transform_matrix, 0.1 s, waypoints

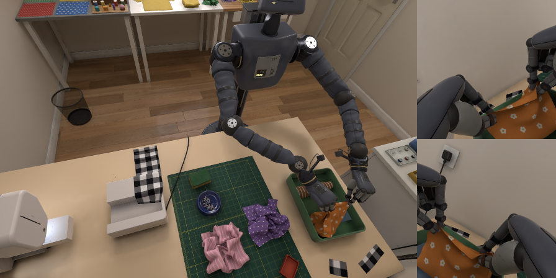R 782 32 872, 47 34 -81, 84 11 53, 0, tips 11 37 125, 17 50 125, 6 45 62, -10 43 56, -22 42 51. L 785 137 873, 45 -37 -81, -83 16 -54, 0, tips 17 -38 125, 17 -50 125, 6 -45 63, -10 -43 56, -22 -42 51. Base. Camera 874 -573 1677, -54 23 -81, 28 96 8
right matrix: -0.272 0.838 0.473 0.782 0.934 0.113 0.338 0.032 0.230 0.534 -0.814 0.872; gripper: 0.000; thumb: 0.011 0.037 0.125; index: 0.017 0.050 0.125; middle: 0.006 0.045 0.062; ring: -0.010 0.043 0.056; little: -0.022 0.042 0.051
left matrix: -0.331 -0.827 0.455 0.785 -0.915 0.165 -0.367 0.137 0.229 -0.538 -0.811 0.873; gripper: 0.000; thumb: 0.017 -0.038 0.125; index: 0.017 -0.050 0.125; middle: 0.006 -0.045 0.063; ring: -0.010 -0.043 0.056; little: -0.022 -0.042 0.051
base: 0.000 0.000 0.000

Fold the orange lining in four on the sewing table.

right matrix: -0.261 0.862 0.434 0.770 0.934 0.112 0.340 0.032 0.244 0.494 -0.835 0.857; thumb: 0.016 0.053 0.120; index: 0.019 0.037 0.120; middle: 0.006 0.044 0.063; ring: -0.010 0.043 0.055; little: -0.022 0.042 0.052
left matrix: -0.320 -0.852 0.415 0.774 -0.916 0.165 -0.367 0.137 0.244 -0.498 -0.833 0.857; thumb: 0.018 -0.063 0.114; index: 0.022 -0.026 0.113; ring: -0.011 -0.042 0.056; little: -0.021 -0.041 0.051
base: 0.000 0.000 0.001
